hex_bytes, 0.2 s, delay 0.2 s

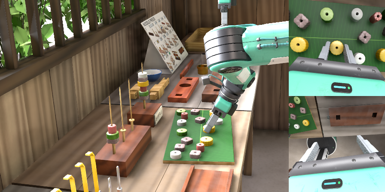R 298 299 1685, 0 100 0, 17 0 99, 110. L 186 577 1340, -47 87 14, 28 0 96, 38. Camera 608, -2 32 95, 100 6 0

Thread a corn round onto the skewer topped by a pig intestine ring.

8008008008008008000008DF7A06F8800800800AA8
